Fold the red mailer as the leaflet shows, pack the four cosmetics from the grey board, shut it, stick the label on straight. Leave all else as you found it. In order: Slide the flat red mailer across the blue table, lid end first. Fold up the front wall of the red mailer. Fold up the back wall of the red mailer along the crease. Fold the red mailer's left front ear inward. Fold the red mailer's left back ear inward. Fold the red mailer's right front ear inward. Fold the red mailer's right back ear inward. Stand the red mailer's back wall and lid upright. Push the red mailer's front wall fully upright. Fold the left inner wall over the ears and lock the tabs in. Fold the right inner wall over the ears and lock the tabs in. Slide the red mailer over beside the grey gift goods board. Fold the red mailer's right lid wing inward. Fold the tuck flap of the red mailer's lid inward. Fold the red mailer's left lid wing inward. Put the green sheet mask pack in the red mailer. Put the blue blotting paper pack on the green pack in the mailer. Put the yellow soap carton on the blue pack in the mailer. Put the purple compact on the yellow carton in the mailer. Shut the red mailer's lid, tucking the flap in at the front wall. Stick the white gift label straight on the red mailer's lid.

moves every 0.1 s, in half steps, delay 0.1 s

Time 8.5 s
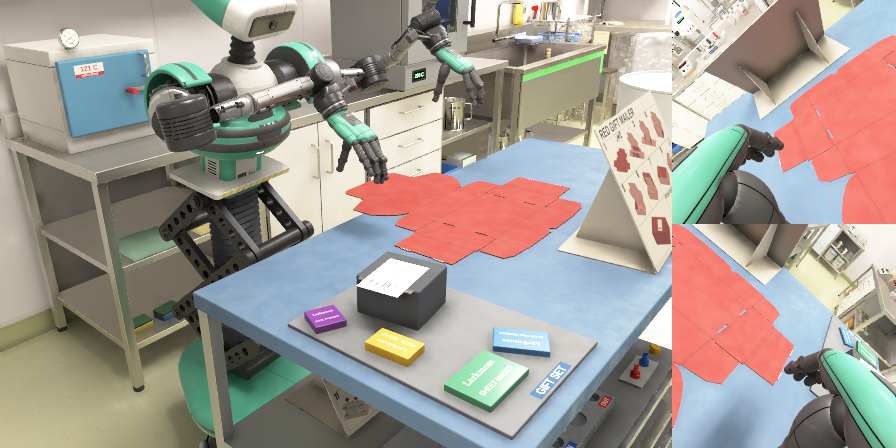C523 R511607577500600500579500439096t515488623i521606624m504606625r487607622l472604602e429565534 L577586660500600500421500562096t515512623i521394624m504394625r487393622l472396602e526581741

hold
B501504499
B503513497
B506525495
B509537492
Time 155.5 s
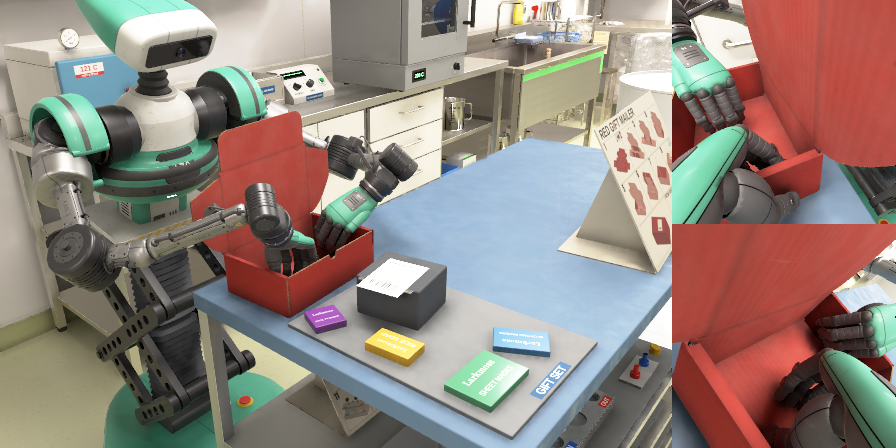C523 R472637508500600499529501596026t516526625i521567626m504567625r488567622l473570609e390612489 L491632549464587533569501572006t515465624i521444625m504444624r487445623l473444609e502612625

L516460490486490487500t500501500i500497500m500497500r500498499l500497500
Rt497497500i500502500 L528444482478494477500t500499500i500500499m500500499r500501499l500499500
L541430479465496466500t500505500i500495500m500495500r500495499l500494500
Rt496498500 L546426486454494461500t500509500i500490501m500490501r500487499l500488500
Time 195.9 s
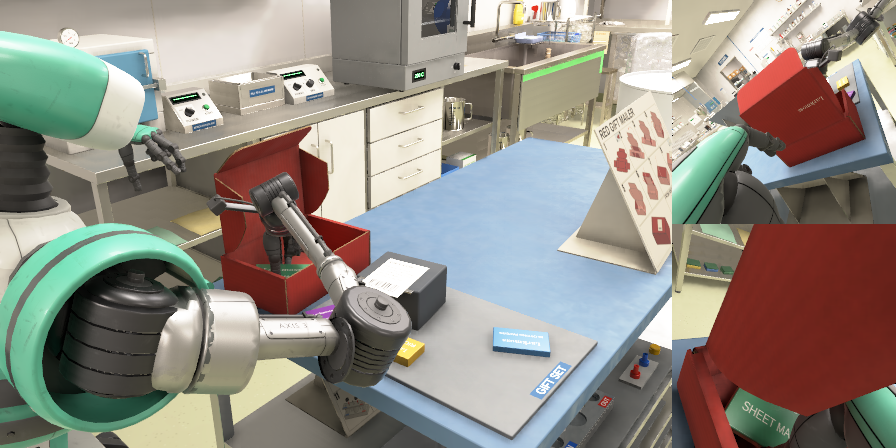C523 R470634511499600500505500600070t515505625i524590625m507590625r490543555l478541551e506605412 L406597552540591485415542531096t515512623i523396625m506394626r490460566l478461560e318562503

R500506500
hold
hold
Rt501508500i500496500m500496500
Rt500502500i500499500m500499500
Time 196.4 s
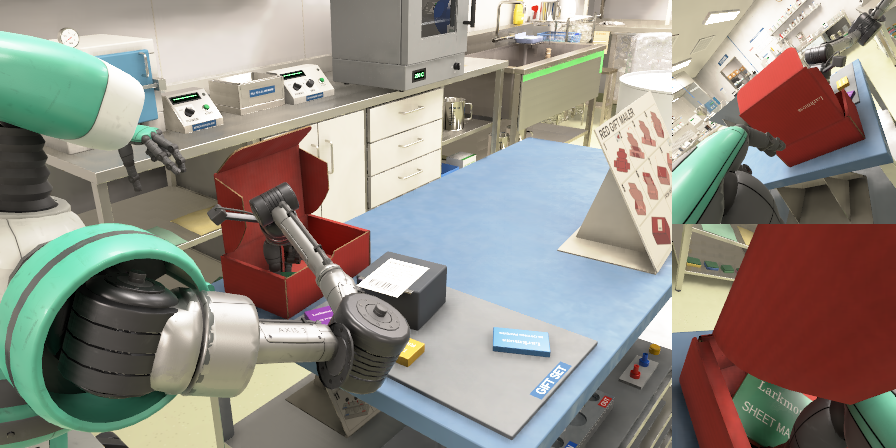C523 R470637511499600500505500600070t515505625i524590625m507590625r490543555l478541551e505606411 L406597552540591485415542531096t515512623i523396625m506394626r490460566l478461560e318562503

Rt500499500i500501500m500501500
Rt500499500i500502500m500502500
Rt500498500i500502500m500502500
Rt500498500i500503500m500503500
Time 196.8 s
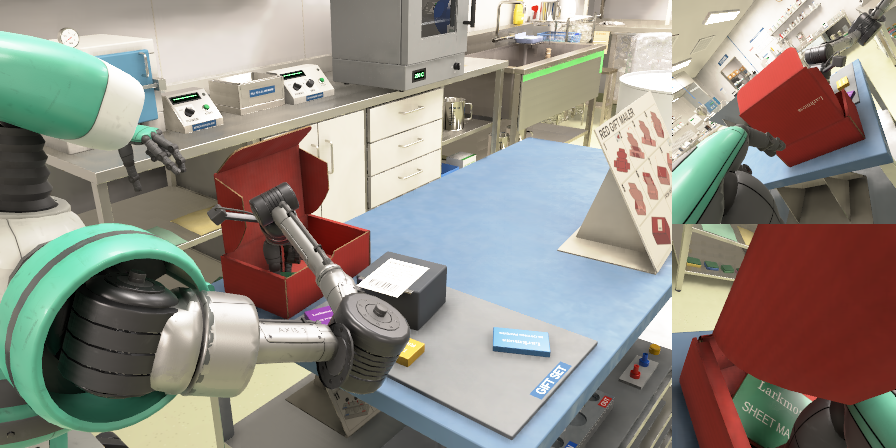C523 R470637511499600500505500600073t515503625i524591625m507591625r490543555l478541551e505606411 L406597552540591485415542531096t515512623i523396625m506394626r490460566l478461560e318562503

Rt500496500i500503500m500504500
Ri500503500r500499502l501499502
Rt500497500i500502500r500498506l501498505
Rr500498504
R501488498r500497504l500499503
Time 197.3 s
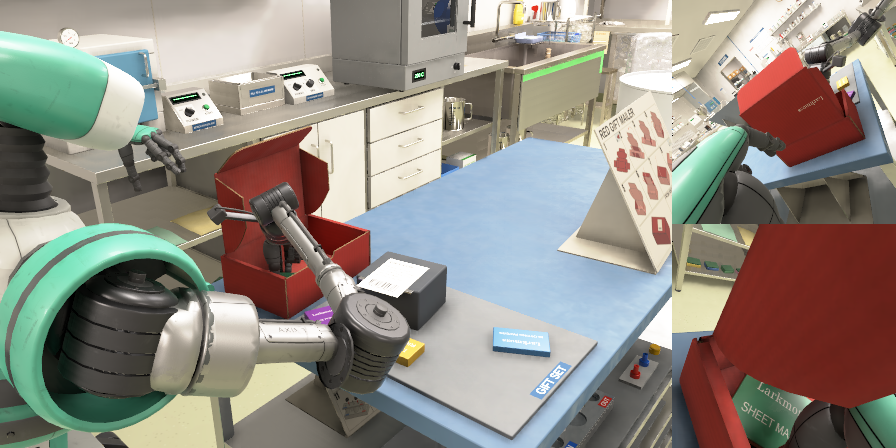C523 R470637511499600500505500600081t515499625i524595625m507596625r490543556l478541552e505606411 L406597552540591485415542531096t515512623i523396625m506394626r490460566l478461560e318562503

R503446499t500499500r500498504l500500502
R505404494
R513394482l500500502
R529408467r500500502
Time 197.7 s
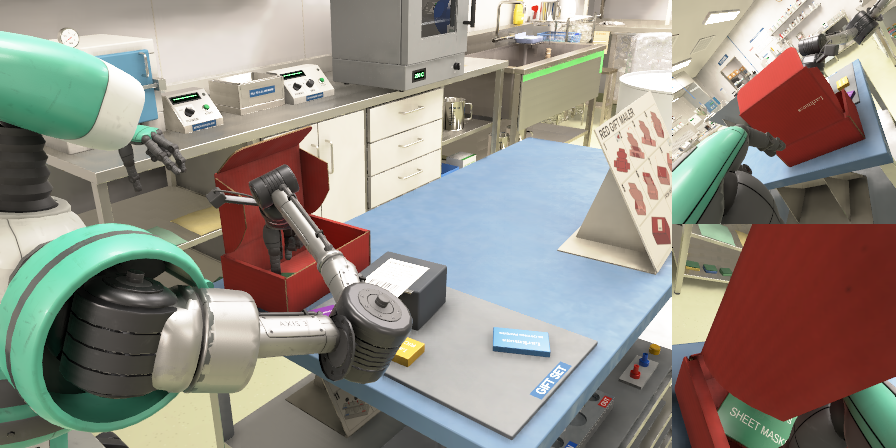C523 R471626510499600500505500600083t515497625i524596625m507596625r490539563l478539556e506602413 L406597552540591485415542531096t515512623i523396625m506394626r490460566l478461560e318562503

R557432443l500500502e538470451
R584456422t500502500i500496500m500496500r500501502l501500502
R606476419500504500500t500504500i500495500m500495500
R620488426500506500500
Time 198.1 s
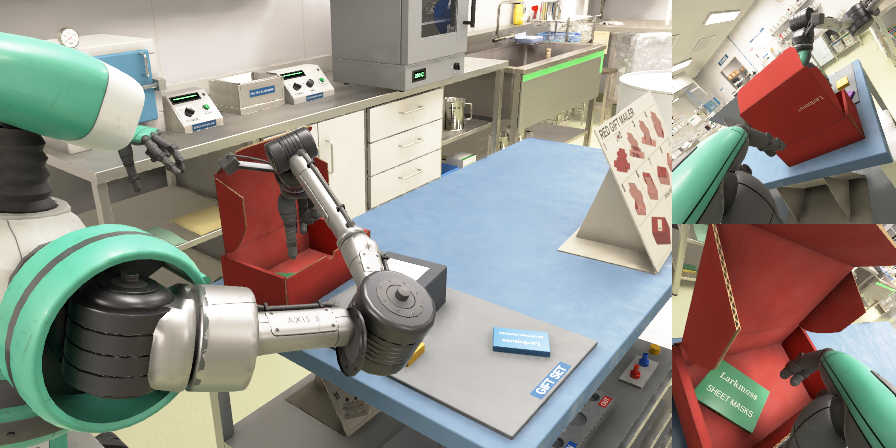C523 R482611499500600500506500600083t515497625i524595625m507595625r490540565l478539559e513596403 L406597552540591485415542531096t515512623i523396625m506394626r490460566l478461560e318562504

R629496432498508499500t500503500
R629498436498508499500t500501500i500498500m500498500
R631498437498508499500t500505500i499496500m500496500r500500498l500500499e510488421
R633498436498508499500t500499500i500499500m500499500r499500500l500500501
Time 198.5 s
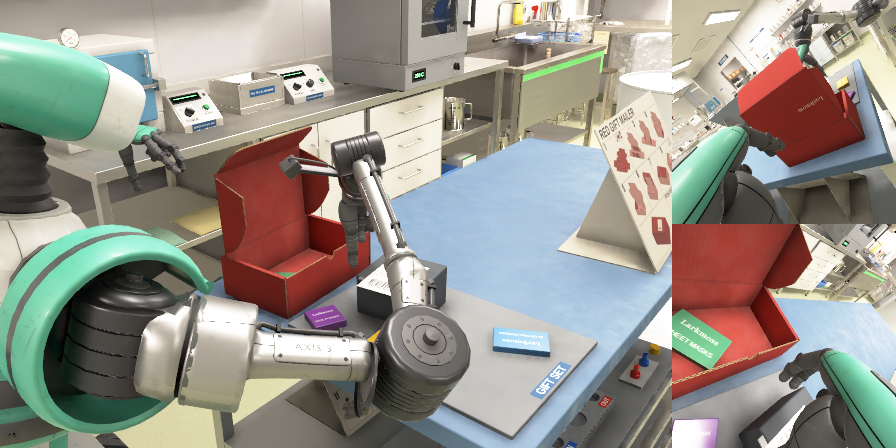C523 R509609484500600501511499599074t515502625i524591625m507591625r490540566l479539559e518596384 L406597552540591485415542531096t515512623i523396625m506394626r490460566l478461560e318562503

R632496438500508500500t500504500i500498500m500498500r500500499l500500499
R631498437500508500500t500499500i500502500m500502500r500500501l500500501
R631498437500510500500
R631498437500510500500
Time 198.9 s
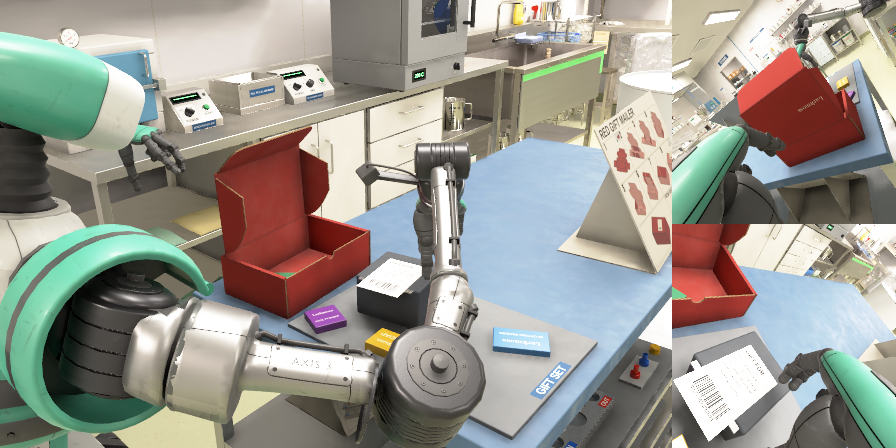C523 R534609473500600500516500599070t515504625i524589625m507589625r490540565l479539559e519593371 L406597552540591485415542531096t515512623i523396625m506394626r490460566l478461560e318562503

R631496437498508499500
R617496442498508499500
R569498466e502486501
hold
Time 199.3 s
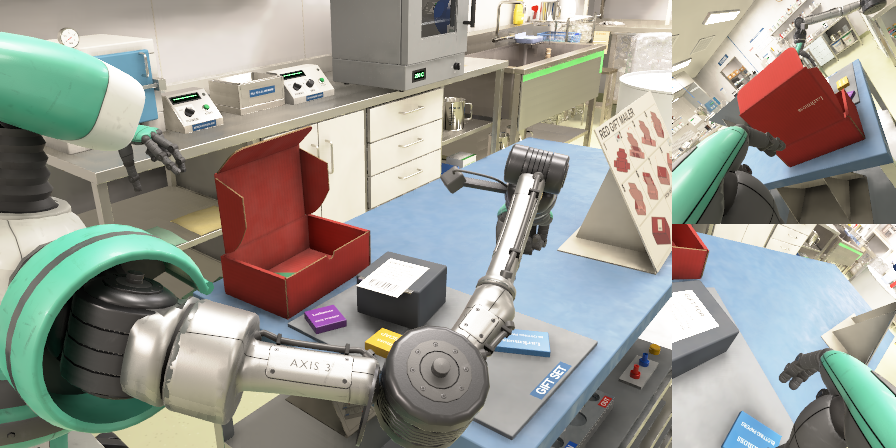C523 R565608458499600500523500597072t515503625i524590625m507590625r490540566l479539560e520591369 L406597552540591485415542531096t515512623i523396625m506394626r490460566l478461560e318562503

hold
R497498503501500498500
hold
R500500500
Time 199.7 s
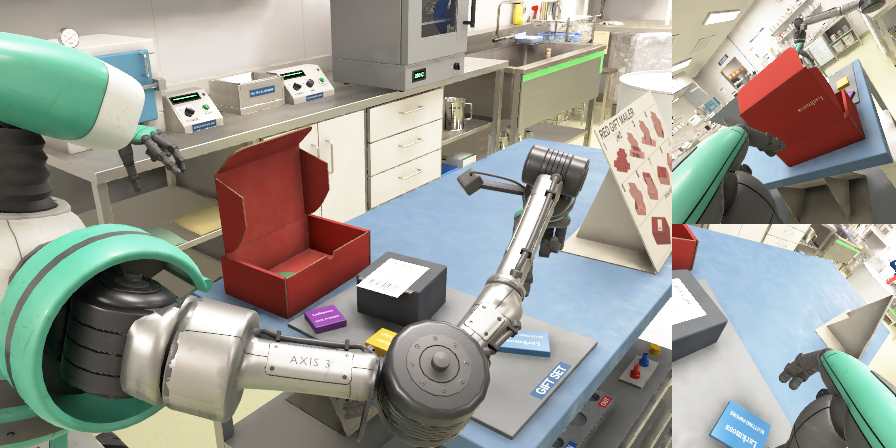C523 R568608457500600500524500597072t515503625i523590625m507590625r490540566l479539560e520590369 L406597552540591485415542531096t515512623i523396625m506394626r490460566l478461560e318562503

hold
hold
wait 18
R503532499500502500500
R505564498
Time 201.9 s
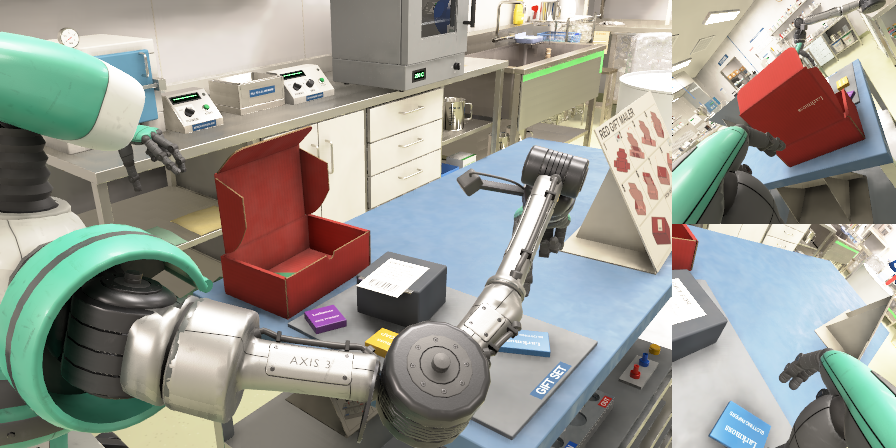C523 R568608457500600500524500597072t515503625i523590625m507590625r490540566l479539560e520590369 L406597552540591485415542531096t515512623i523396625m506394626r490460566l478461560e318562503

R503584497
R503584497
R501578498
R498564499
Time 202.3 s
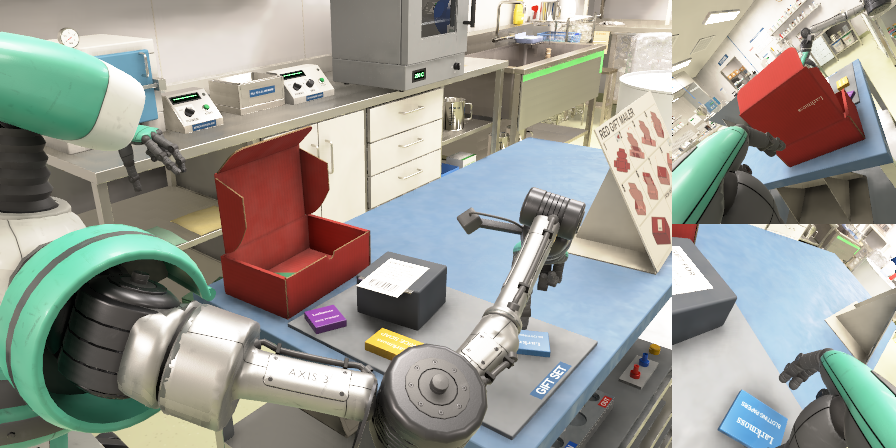C523 R568624456499600500524500597072t515503625i523590625m507590625r490540566l479539560e518596366 L406597552540591485415542531096t515512623i523396625m506394626r490460566l478461560e318562503

R498548499
R500534500t500501500i500497500m500497500
R500518500t500506500i500491500m500492500
Rt500510500i500488500m500488500
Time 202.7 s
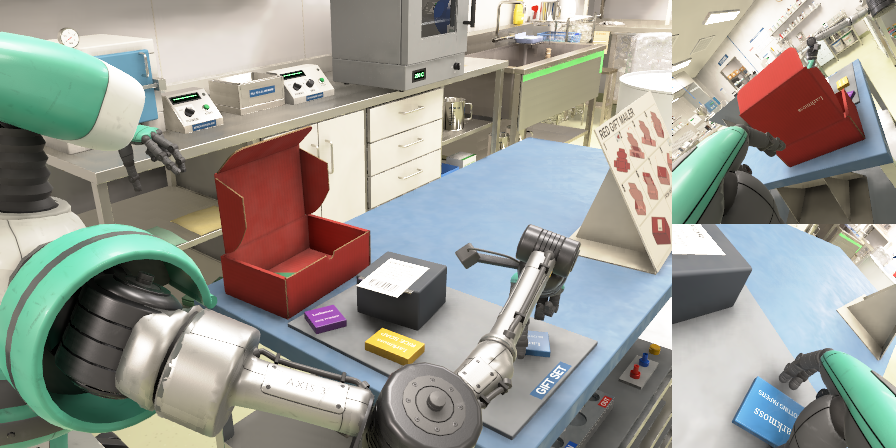C523 R568635456500600500524500597072t515503625i523590625m507590625r490540566l479539560e517599365 L406597552540591485415542531096t515512623i523396625m506394626r490460566l478461560e318562503

Rt500510500i500488500m500488500
Rt500509500i500489500m500488500
Rt500498500i500499500m500495500
Rt500503500i500500499m500500499
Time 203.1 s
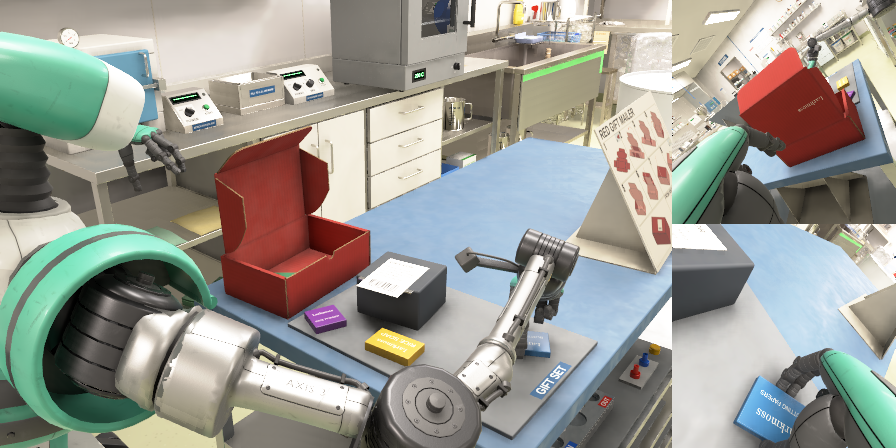C523 R568636456500600500524500597052t515511625i524577626m507578626r490540566l479539560e517600365 L406597552540591485415542531096t515512623i523396625m506394626r490460566l478461560e318562503

Rt501509499i500499499m500499499r500500497l500500498
R500498500t501515498i500495499m499497498l501500497
R500488500t501513499
R500474500t500513499i499491500m500492499r500500497l501501497
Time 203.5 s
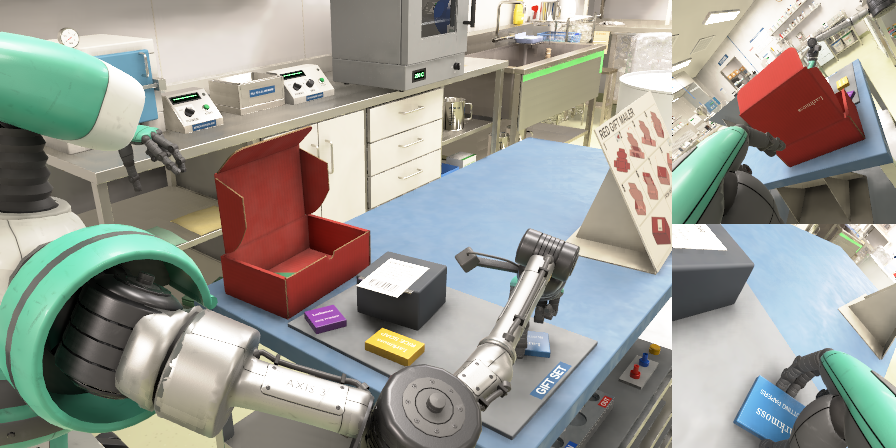C523 R568636456500600500524500597051t515512625i524578625m507578625r490540565l479539559e517600365 L406597552540591485415542531096t515512623i523396625m506394626r490460566l478461560e318562503

R500454500r500500497
R500444500i499491499m500492499l500500498e507476503
R498462499r500500497l500500498
hold
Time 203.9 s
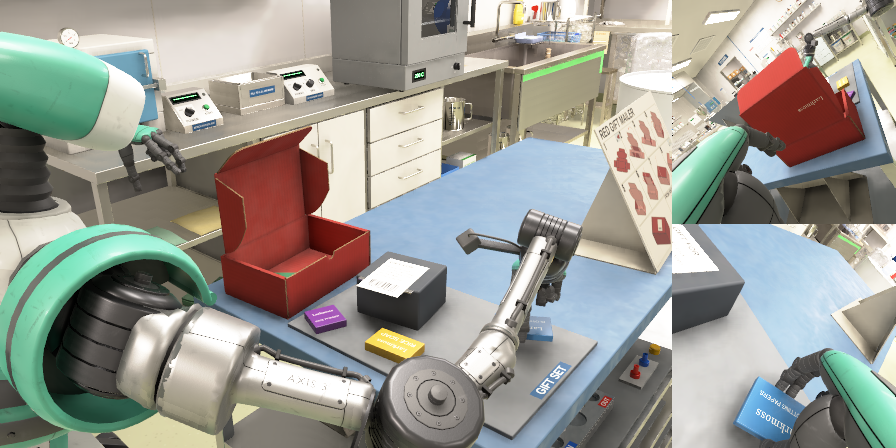C523 R568629457500600500524500597050t515512625i524577626m507577625r490540561l479540555e518597366 L406597552540591485415542531096t515512623i523396625m506394626r490460566l478461560e318562503

R500500500i500493499r500501497l500501498
hold
hold
R497454501r499501498l500501498
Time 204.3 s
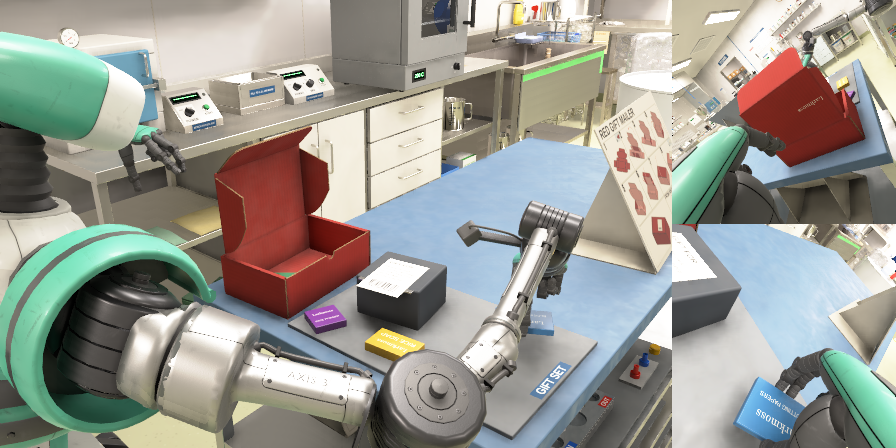C523 R568626456500600500524500597050t515512625i524576625m506576625r491541558l479541553e518596366 L406597552540591485415542531096t515512623i523396625m506394626r490460566l478461560e318562503

R492412503
R473410512
R447436524t501514498r500502499
R417466541500498500500
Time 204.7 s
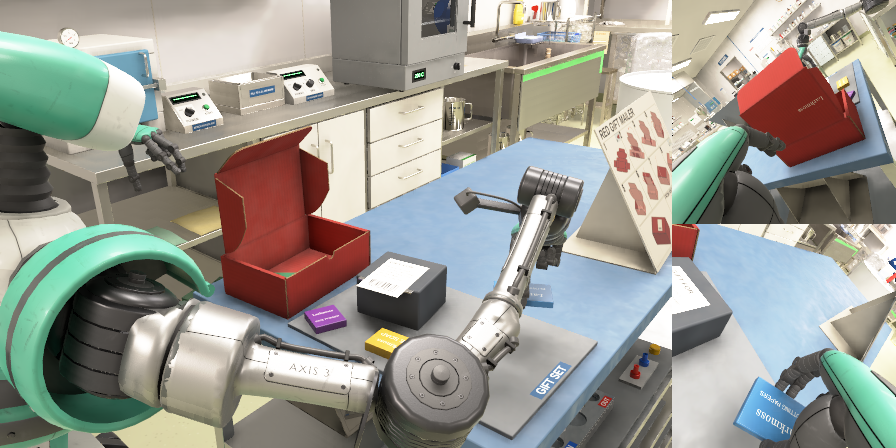C523 R566613458500600500524500597050t515512625i524576625m506576625r490542556l478542551e519592367 L406597552540591485415542531096t515512623i523396625m506394626r490460566l478461560e318562503

R392490553500496500500
R378502558499496502500
R373502560499496502500e502506525
R373502560500496500500e502504534
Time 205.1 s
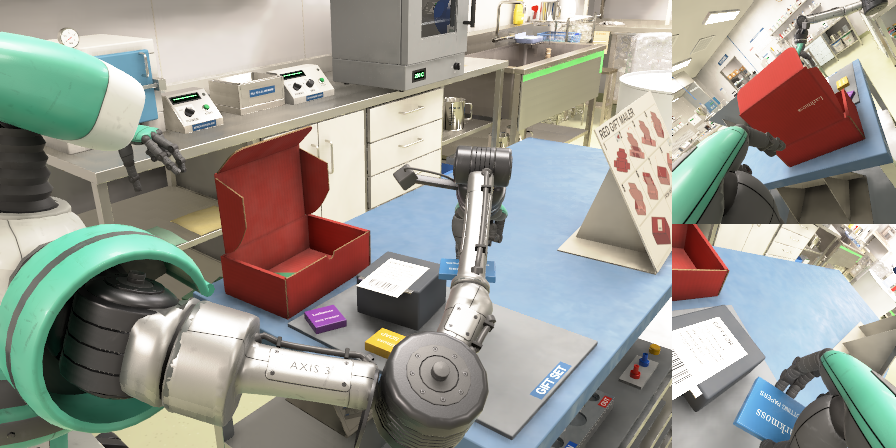C523 R544609468500600500522500597050t515512624i524576625m506576625r490543556l478542551e519593370 L406597552540591485415542531096t515512623i523396625m506394626r490460566l478461560e318562503

R375502561500496500500e501508547
R376502559500496500500e497508558
R376502559499496502500
R375502561501494503500
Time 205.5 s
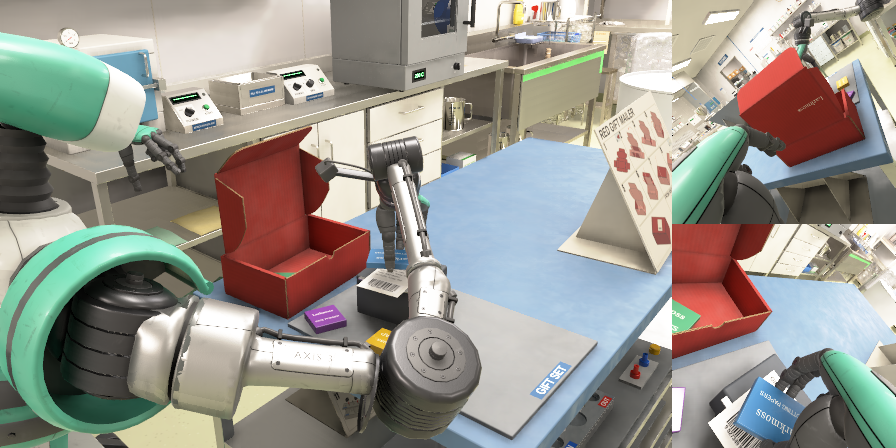C523 R517610481500600500520500598049t515512624i524576625m506576625r490543556l478542551e519594379 L406597552540591485415542531096t515512623i523396625m506394626r490460566l478461560e318562503

R375504561
R380504564500496500500
R388506565
R404512570
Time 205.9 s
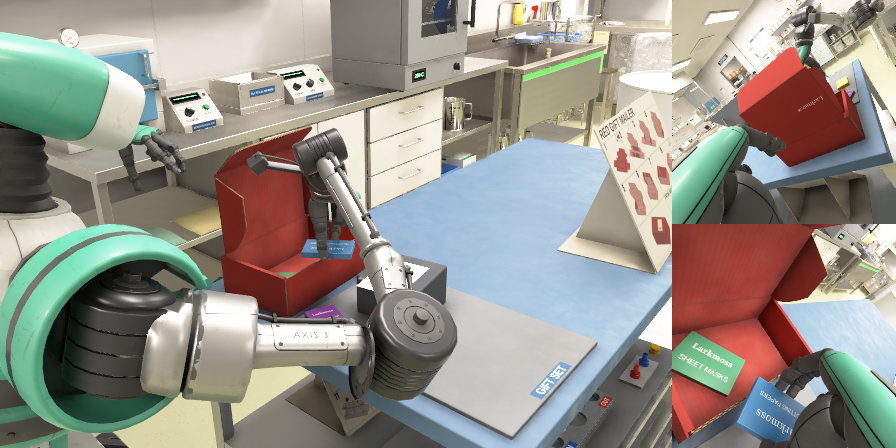C523 R493610492499600500517500599049t515512624i524576625m506576625r490543556l478542551e515596397 L406597552540591485415542531096t515512623i523396625m506394626r490460566l478461560e318562503

R421520571e464496578
R443538557
R464556540
R484574521
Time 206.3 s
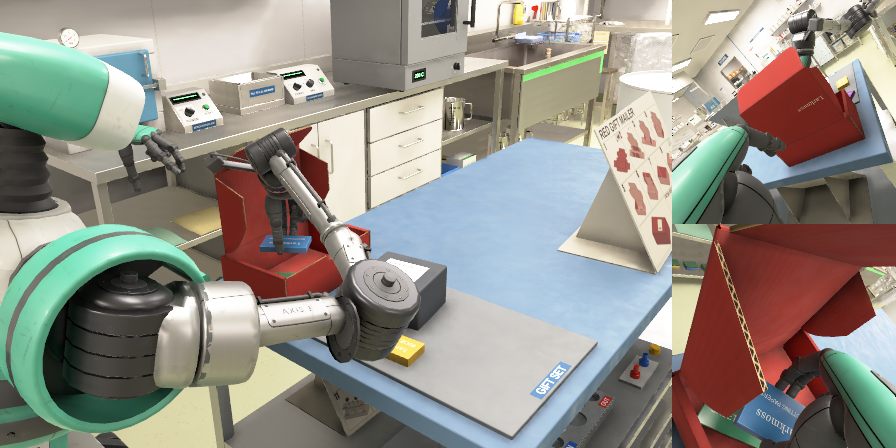C523 R473615508500600499516501599049t515512624i524576625m506576625r490543556l478542551e508596414 L406597552540591485415542531096t515512623i523396625m506394626r490460566l478461560e318562503

R495580506t502514499i499493499
R500568500
R500546500
R500524500
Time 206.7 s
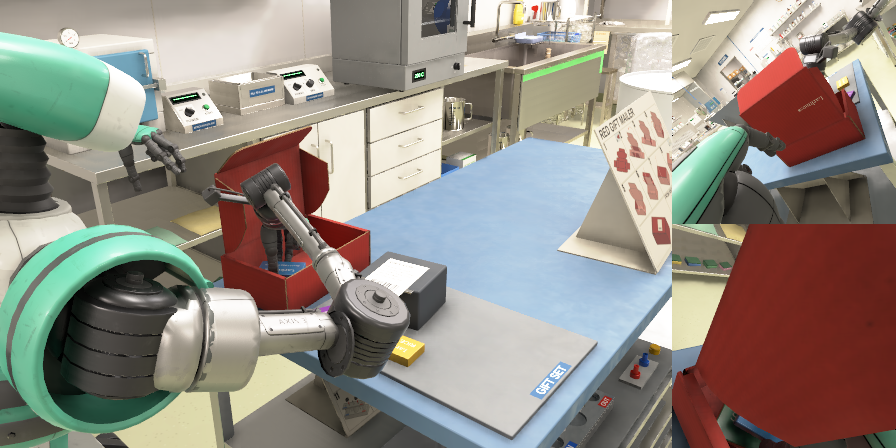C523 R470631511499600500516500599050t515511624i524576625m506576625r490543556l478542551e505603413 L406597552540591485415542531096t515512623i523396625m506394626r490460566l478461560e318562503

hold
R501500498
hold
Rt501511499i499495499m500496499
Rt500504500i500498500m500499500
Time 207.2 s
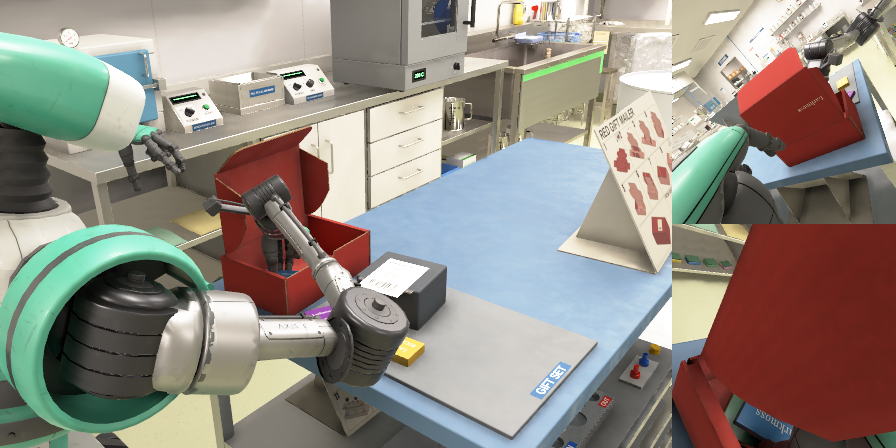C523 R470634511500600500516500599050t516511624i524576625m506576625r490543556l478542551e505605413 L406597552540591485415542531096t515512623i523396625m506394626r490460566l478461560e318562503

Rt500499500i500501500m500501500
Rt500499500i500501500m500501500
Rt500498500i500502500m500502500
Rt500498500i500502500m500502500
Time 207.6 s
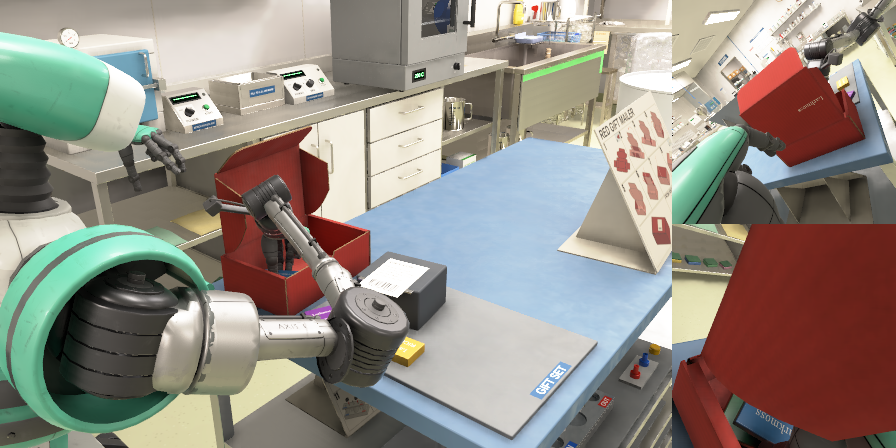C523 R470634511500600500516500599053t515510624i524578625m507578625r490543556l478542551e505605413 L406597552540591485415542531096t515512623i523396625m506394626r490460566l478461560e318562503

Rt500495500i500507500m500507500r500499501l500499501
Ri500508500m500508500r500499502l501498503
Rt500499500i500506500m500506500r500498506l500498505
Rr500499504
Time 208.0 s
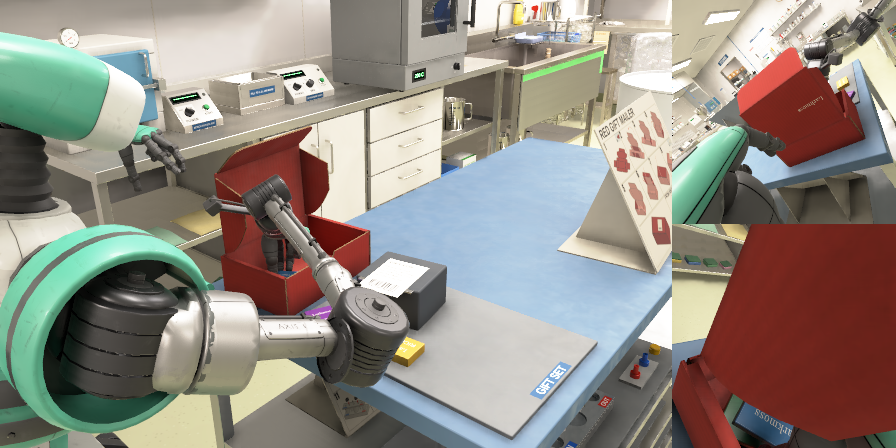C523 R470634511500600500516500599063t515506624i524584625m507584626r490542557l478541552e505605413 L406597552540591485415542531096t515512623i523396625m506394626r490460566l478461560e318562503

R500492500r500497504
R501450498r500499505l501500502
R505408494e510454511
R520400476l501500502
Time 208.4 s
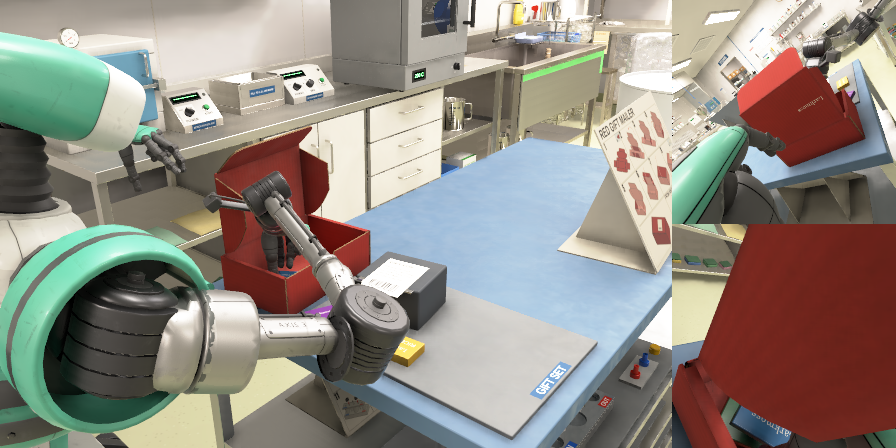C523 R470630511500600500516500599064t515506624i524586625m507586625r490540562l478539556e505603413 L406597552540591485415542531096t515512623i523396625m506394626r490460566l478461560e318562503

R539416454t500498500i500503500m500503500l500500502
R561442431500510500500t500492500i500509500m500509500r500500501
R573464415500526500500t500487500i500511500m500514500l500500502
R572482412497552501500t500484499i500512500m500516500
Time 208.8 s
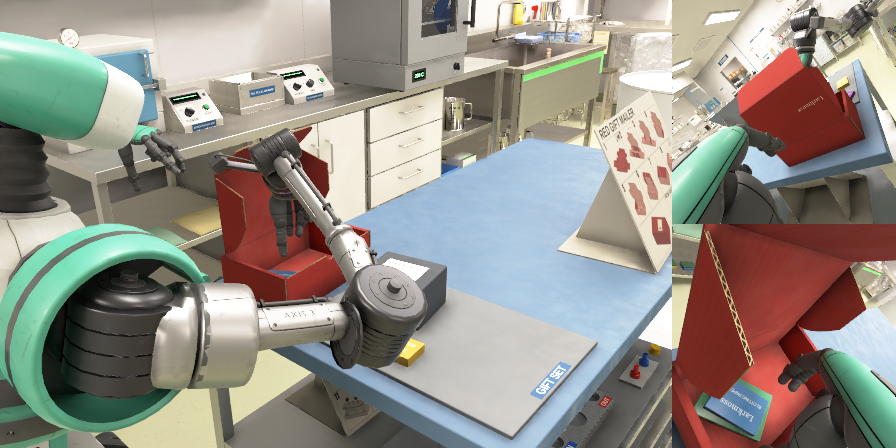C523 R478612502500600500519500598070t515504625i524589626m507589626r490540565l479539559e511596408 L406597552540591485415542531096t515512623i523396625m506394626r490460566l478461560e318562503

R567492417497576501500
R563496421498590499500i500504500e514488465
R561496420498594499500i500504499e517462468
R561496420498596499500e520430467
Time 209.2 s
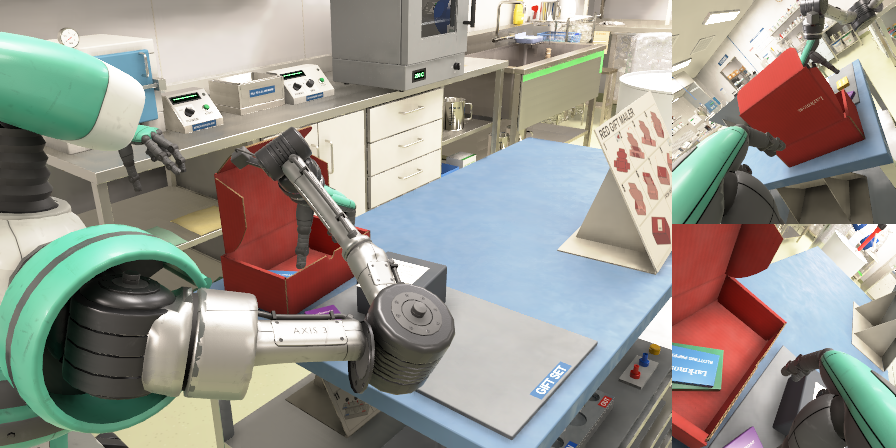C523 R493609484499600500564500577096t515489623i524601625m507605626r490540566l479539560e516595396 L406597552540591485415542531096t515512623i523396625m506394626r490460566l478461560e318562503

R561496420497596501500e517414468
R561496420497596501500e511404467
R563498421498596499500e503392466
R563496421498598499500e494386464
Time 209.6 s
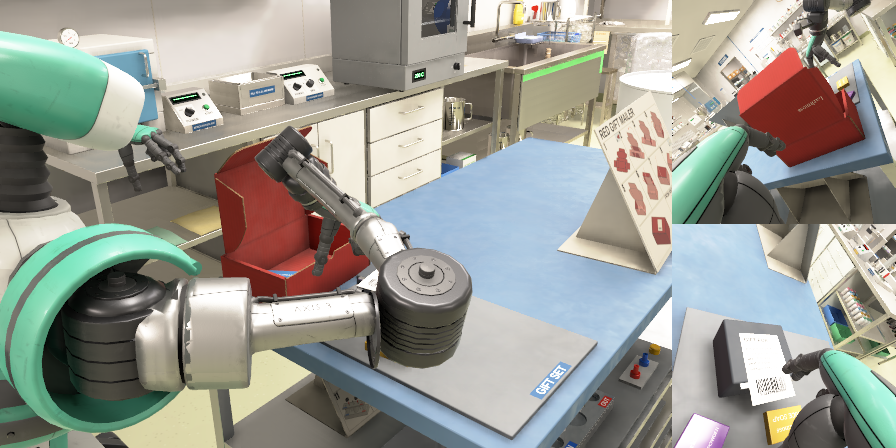C523 R506609467499600501598501518096t515489623i524604625m507605626r490540566l479539560e520578388 L406597552540591485415542531096t515512623i523396625m506394626r490460566l478461560e318562504

R559496424497592501500e488404473
R538496451497558501500e491446485
R517496482498522499500e494478493
R503500497
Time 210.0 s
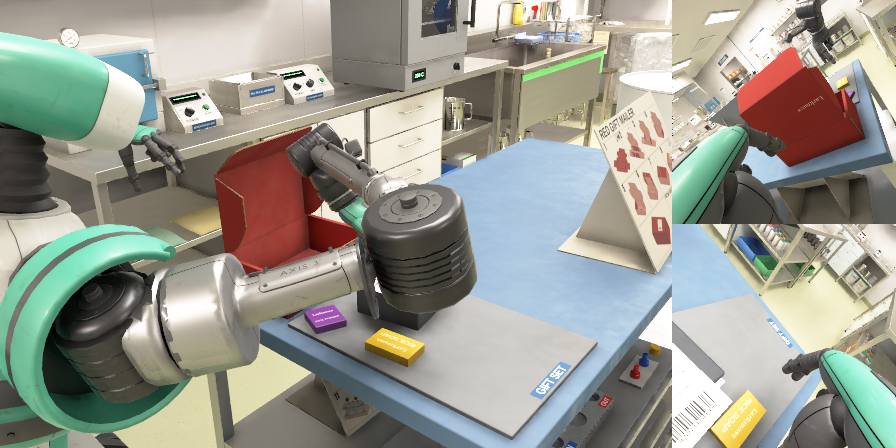C523 R517608453499600501592501462096t515489623i524604625m507605626r490540566l479539560e518560381 L406597552540591485415542531096t515512623i523396625m506394626r490460566l478461560e318562503

hold
hold
hold
hold
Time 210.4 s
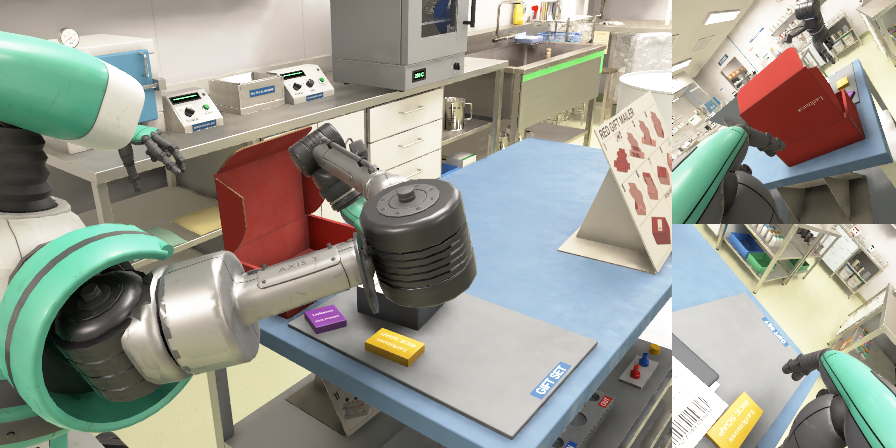C523 R518608452500600500591500458096t515489623i524604625m507605626r490540566l479539560e518559382 L406597552540591485415542531096t515512623i523396625m506394626r490460566l478461560e318562503

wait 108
R506522507500520500500t500502501i500499501m500498500e497494521
R511548514500536500500e490486540 Le502496501
R509570513500530500500e489482539
R506584507500516500500e490486531
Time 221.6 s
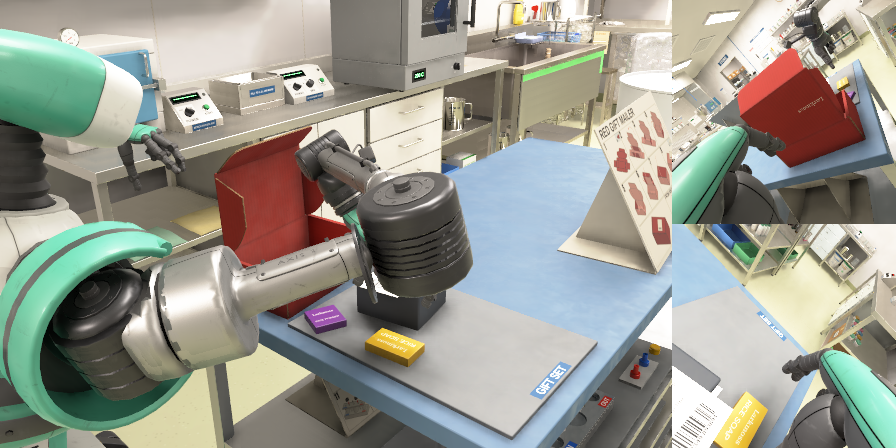C523 R519613454500600500584500446096t515490624i524604625m507604626r490540566l479539560e517557386 L406597551540591486415542531096t515512623i523396625m506394626r490460566l478461560e318561503

R504580502500508500500e492488523
R501574498e498504519
R501560498
R500540500t500503501i500500499m500498500
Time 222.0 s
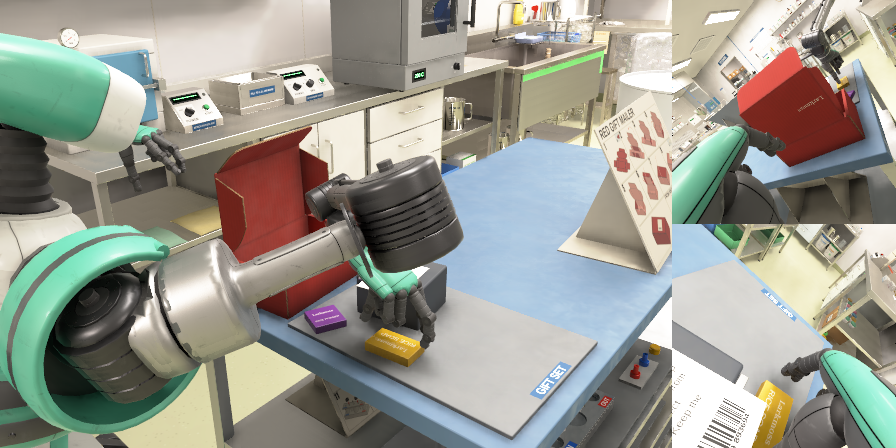C523 R520631454499600500579500439096t515491624i524601626m507603626r490540566l479539560e516556392 L406597552540591485415542531096t515512623i523396625m506394626r490460566l478461560e318561503

R498522499t500509501i500494500m500492500
Rt500512501i500491500m500489500
Rt499510500i500493499m500489500
Rt499508499i500493499m500488500
